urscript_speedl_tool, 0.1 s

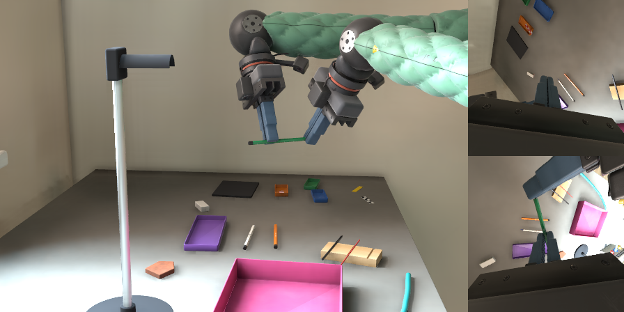R 66 215 1101, 15 88 -45, 29 -47 -83, 6. L 145 220 1122, -37 83 41, 29 52 -80, 0. Camera 394, 0 22 97, 100 0 0

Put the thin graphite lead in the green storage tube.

speedl(in_tool([0.000, 0.000, 0.000, 0.00, 0.00, 0.00]), a=5) # right
rq_move(254) # right
speedl(in_tool([0.000, 0.000, 0.000, 0.00, 0.00, 0.00]), a=5) # left
rq_move(218) # left
